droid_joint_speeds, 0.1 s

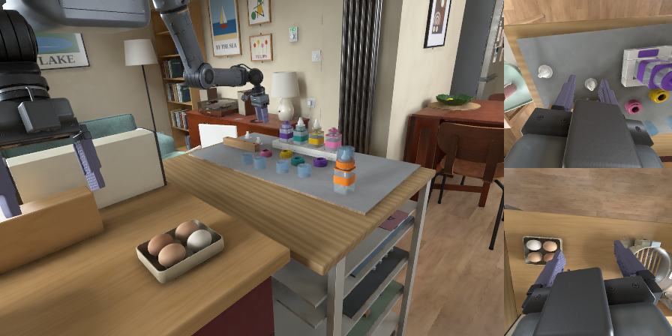R joints -11 -8 20 130 -12 -97 -10, 385 -342 279, 33 -9 -94, -2 -100 9, 94. L joints -6 19 92 71 -57 -78 26, 66 737 124, 7 12 -99, 87 -48 0, 45. Torso joints 714. Base. Camera 805 -491 436, -52 77 -37, 84 53 -7

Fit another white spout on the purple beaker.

[0.00, 0.00, -0.01, 0.00, 0.00, 0.00, 0.01, 0.00, -0.42, 0.06, 0.06, -0.38, 0.30, 0.61, -0.26, 0.52, 0.000, 0.000, 0.000, 0.00]
